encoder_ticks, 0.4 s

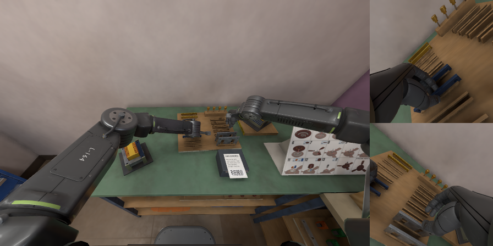R joints 97 54 -111 105 59 -54 65, 566 -228 1006, -5 4 -100, 100 -1 -5, 14, tips 12 26 104, 19 53 105, 6 53 105, -9 33 55, -19 34 49. L joints 82 2 -117 70 47 -58 96, 594 -43 881, 2 0 -100, -100 -6 -2, 7, tips 13 -30 105, 20 -49 105, 5 -49 105, -9 -34 55, -18 -33 50. Torso joints 793. Base. Head 0 46. Camera 136 -2 1464, 69 0 -72, 0 -100 0
3150,2661,788,3241,2720,1436,2793,14,12,26,104,19,53,105,6,53,105,-9,33,55,-19,34,49,2978,2070,717,2839,2585,1393,3139,7,13,-30,105,20,-49,105,5,-49,105,-9,-34,55,-18,-33,50,793,0,0,2048,2048,2569

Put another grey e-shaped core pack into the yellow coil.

3132,2668,777,3235,2667,1473,2763,14,12,26,104,19,53,105,6,53,105,-9,34,55,-18,34,49,2978,2070,717,2839,2585,1393,3139,0,13,-32,105,20,-44,106,5,-46,106,-9,-34,55,-18,-33,49,793,0,0,2048,2049,2569
